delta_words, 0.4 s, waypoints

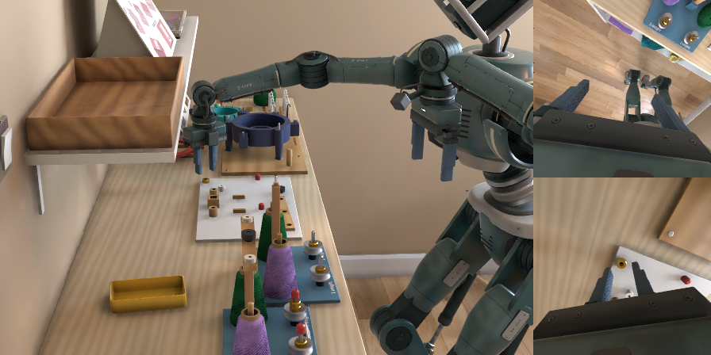R -169 778 2062, 0 100 0, 80 0 60, 35. L 308 529 1421, 0 100 0, -27 0 96, 110. Base. Camera 830, 0 36 93, 100 0 0

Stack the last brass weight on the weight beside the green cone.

R down 27 near 1 L right 0
